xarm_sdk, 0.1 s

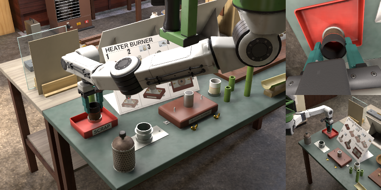R 910 209 97, 0 0 -100, 2 -100 0, 50. Base. Camera -251 776 911, 70 -49 -51, -59 -81 -3
arm.set_servo_cartesian([910.3, 208.8, 97.1, 179.9, 0.2, 1.1])
arm.set_gripper_position(453)
base.move(0.0, 0.0, 0.0)

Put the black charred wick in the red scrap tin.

arm.set_servo_cartesian([910.8, 208.7, 74.6, 180.1, 0.0, 1.0])
arm.set_gripper_position(376)
